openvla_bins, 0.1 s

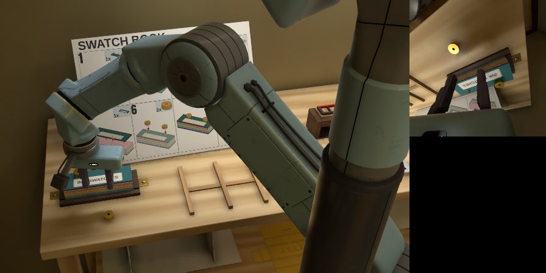R -242 95 1005, -1 78 62, -100 -4 3, 40. Base. Camera 763, 0 -79 -62

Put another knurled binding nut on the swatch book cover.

133 133 122 127 99 105 140 128 128 128
